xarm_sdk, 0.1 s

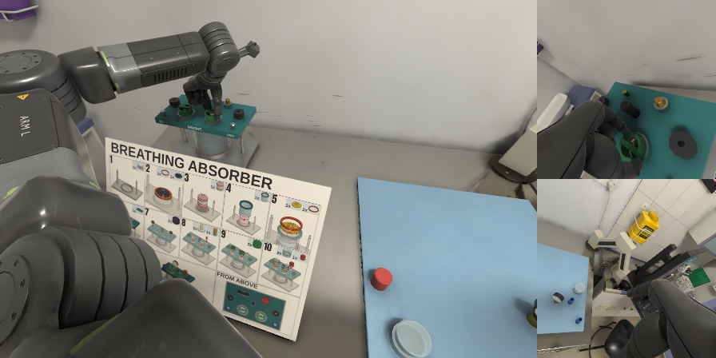R 365 -386 484, 0 0 -100, 100 0 0, 96, tips 15 -12 123, 21 106 124, 4 106 125, -13 107 122, -28 104 102. L 420 587 177, -1 1 -100, -15 -99 -1, 22, tips 16 -20 124, 15 -69 125, 7 -44 65, -10 -42 57, -22 -41 53. Base. Head 41 45. Camera 53 54 547, 53 47 -71, 66 -75 0
right.set_servo_cartesian([364.5, -386.0, 483.5, 180.0, 0.0, 90.0])
right.set_gripper_position(850)
right.move_thumb(15.0, -12.1, 123.1)
right.move_index(21.1, 105.7, 124.2)
right.move_middle(4.0, 106.3, 125.3)
right.move_ring(-12.5, 106.7, 121.6)
right.move_little(-28.1, 104.4, 102.2)
left.set_servo_cartesian([419.7, 587.1, 177.2, -179.3, 0.7, -8.4])
left.set_gripper_position(197)
left.move_thumb(15.6, -19.6, 124.2)
left.move_index(15.2, -69.1, 125.5)
left.move_middle(6.7, -44.4, 64.5)
left.move_ring(-9.6, -41.8, 57.3)
left.move_little(-21.6, -40.7, 52.5)
base.move(0.0, 0.0, 0.0)
head.move(41.2, 45.1)

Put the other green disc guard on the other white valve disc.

right.set_servo_cartesian([364.4, -385.9, 483.6, 180.0, -0.1, 90.0])
right.move_thumb(14.9, -12.0, 123.1)
left.set_servo_cartesian([419.8, 587.1, 177.5, -179.3, 0.7, -8.4])
left.set_gripper_position(63)
left.move_thumb(16.6, -24.6, 124.2)
left.move_index(15.2, -64.1, 124.5)
left.move_middle(6.7, -44.5, 64.5)
left.move_ring(-9.7, -42.0, 56.9)
left.move_little(-21.4, -40.8, 52.6)
